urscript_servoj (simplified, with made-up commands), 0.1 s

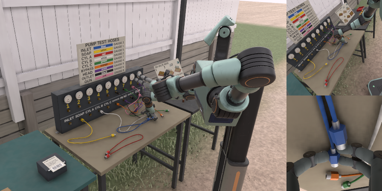R joints -4 42 83 26 -93 49, 335 -561 5, -23 -26 -94, 60 -79 7, 12, tips 0 -16 129, 12 12 130, -12 14 131. L joints 2 137 135 36 50 133, 352 99 553, 4 -94 -34, -91 11 -40, 126, tips 0 102 126, 12 -103 129, -12 -103 129. Torso joints 828. Base. Camera 416 1132 981, 0 -91 -42, -100 -1 3
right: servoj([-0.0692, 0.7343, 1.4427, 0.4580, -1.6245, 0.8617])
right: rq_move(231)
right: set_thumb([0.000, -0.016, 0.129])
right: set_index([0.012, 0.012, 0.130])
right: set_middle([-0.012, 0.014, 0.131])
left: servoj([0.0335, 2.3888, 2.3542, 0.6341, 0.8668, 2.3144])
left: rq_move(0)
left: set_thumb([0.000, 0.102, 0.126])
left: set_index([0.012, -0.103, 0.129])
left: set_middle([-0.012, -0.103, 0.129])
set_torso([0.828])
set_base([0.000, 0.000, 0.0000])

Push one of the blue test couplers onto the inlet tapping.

right: servoj([-0.0844, 0.7739, 1.5157, 0.4936, -1.6683, 0.8669])
right: rq_move(255)
right: set_thumb([0.000, -0.008, 0.125])
right: set_index([0.012, 0.004, 0.125])
right: set_middle([-0.012, 0.004, 0.125])
left: servoj([0.0349, 2.3853, 2.3547, 0.6302, 0.8655, 2.3179])
left: set_thumb([0.000, 0.102, 0.125])
left: set_index([0.012, -0.103, 0.128])
left: set_middle([-0.012, -0.103, 0.128])
